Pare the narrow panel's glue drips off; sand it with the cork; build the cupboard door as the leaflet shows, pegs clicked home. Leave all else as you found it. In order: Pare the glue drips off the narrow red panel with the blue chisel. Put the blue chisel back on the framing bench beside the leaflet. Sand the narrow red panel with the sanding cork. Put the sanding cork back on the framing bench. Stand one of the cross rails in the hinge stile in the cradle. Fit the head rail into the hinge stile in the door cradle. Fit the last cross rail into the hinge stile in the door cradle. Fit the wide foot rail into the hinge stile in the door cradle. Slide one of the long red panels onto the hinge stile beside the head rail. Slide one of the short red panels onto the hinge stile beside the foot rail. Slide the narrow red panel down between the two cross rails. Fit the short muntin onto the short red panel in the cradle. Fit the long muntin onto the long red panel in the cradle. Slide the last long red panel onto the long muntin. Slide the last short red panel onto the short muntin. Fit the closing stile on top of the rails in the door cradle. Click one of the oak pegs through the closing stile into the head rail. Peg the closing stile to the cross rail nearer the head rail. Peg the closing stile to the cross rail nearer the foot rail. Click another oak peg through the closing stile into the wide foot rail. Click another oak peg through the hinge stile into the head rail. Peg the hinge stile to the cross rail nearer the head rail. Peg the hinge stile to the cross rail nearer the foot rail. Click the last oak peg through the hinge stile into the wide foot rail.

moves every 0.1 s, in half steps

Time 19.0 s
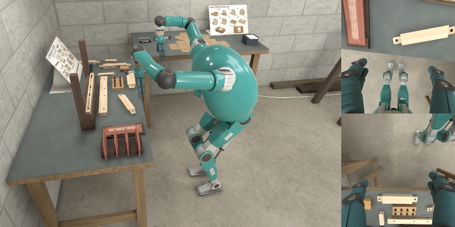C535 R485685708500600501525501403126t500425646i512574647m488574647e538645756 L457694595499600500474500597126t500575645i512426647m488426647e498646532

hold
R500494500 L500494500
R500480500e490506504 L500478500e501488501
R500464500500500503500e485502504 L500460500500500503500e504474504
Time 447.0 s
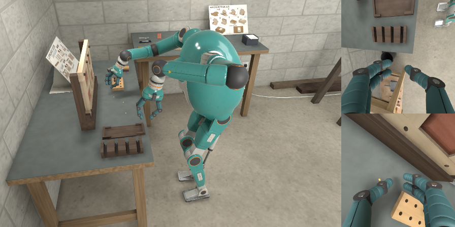C535 R402715647453588492431469566021t500480646i512519646m488518647e475679708 L476670492472596494595528516028t500523646i512478647m488478647e563611471

R495502606511492457500
R496502605511492457500
R496502605509492459500
R496502596508492463500
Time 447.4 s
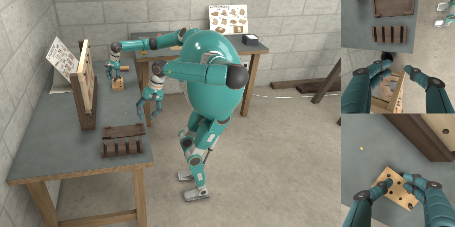C535 R402716667479598496421486560021t500480646i512519646m488518647e474669713 L476670492472596494595528516028t500523646i512478647m488478647e563611471

R497502586508492466500
R498502565505494474500
R498502542504498482500
R499500521
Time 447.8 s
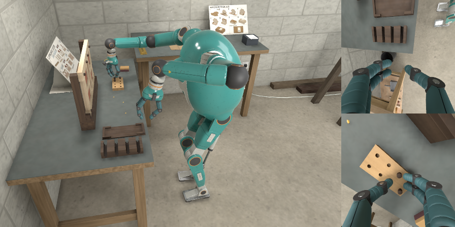C535 R402717682500600499417500556021t500480646i512519646m488518647e470664712 L476670492472596494595528516028t500523646i512478647m488478647e563611471

hold
hold
hold
R499514499499498499500
R500528497
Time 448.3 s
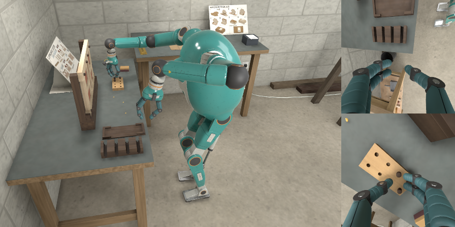C535 R402718682500600499417501555021t500480646i512519646m488518647e470664712 L476670492472596494595528516028t500523646i512478647m488478647e563611471

R500534497
R500532500499500499500
R500530500
R500526500
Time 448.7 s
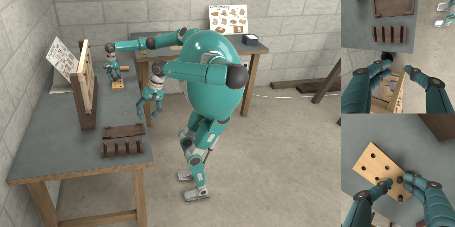C535 R402725682502600498416502555021t500480646i512519646m488518647e470667710 L476670492472596494595528516028t500523646i512478647m488478647e563611471

R501514501
hold
hold
hold
Rt500506500i500496501m500495500
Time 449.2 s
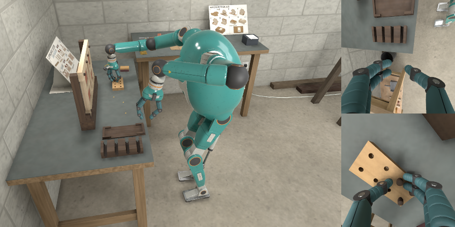C535 R402727682501600498416502555021t500480646i512518646m488518647e471668710 L476670492472596494595528516028t500523646i512478647m488478647e563611471

R500502500
Rt500506500i500495500m500495500
R501502499500500500500t500506500i500494500m500495500
Rt500506500i500494500m500495500
